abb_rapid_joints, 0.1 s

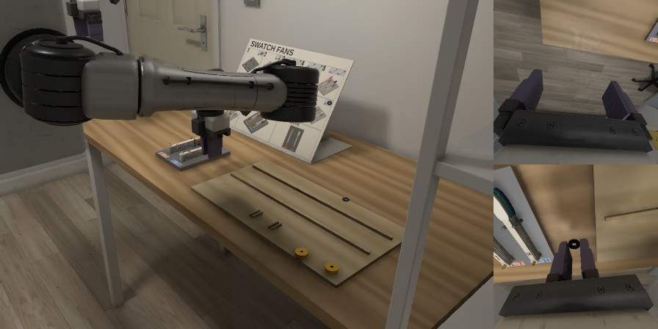R joints 82 20 -100 107 -102 80 -94, 439 -19 66, 0 0 -100, 3 -100 0, 16. L joints 15 107 -5 126 110 -89 33, 332 443 304, 0 0 -100, 0 -100 0, 94. Torso joints 382. Base. Camera -146 -890 538, 56 70 -44, 78 -63 0
T_ROB_R: MoveAbsJ [81.7,20.5,-100.1,106.8,-101.6,80.1,-93.5], vmax, fine, tool0;
T_ROB_R: g_MoveTo 16.2;
T_ROB_L: MoveAbsJ [15.4,107.2,-5.1,125.8,109.7,-89.1,32.6], vmax, fine, tool0;
T_ROB_L: g_MoveTo 94.0;
Set_torso [381.8];
Set_base [0.0,0.0,0.0];

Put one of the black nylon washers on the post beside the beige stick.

T_ROB_R: MoveAbsJ [80.8,11.7,-99.4,103.2,-101.8,81.1,-88.5], vmax, fine, tool0;
T_ROB_R: g_MoveTo 13.7;
T_ROB_L: MoveAbsJ [15.6,107.1,-5.2,125.8,109.8,-89.1,32.5], vmax, fine, tool0;
Set_base [0.0,0.2,0.0];
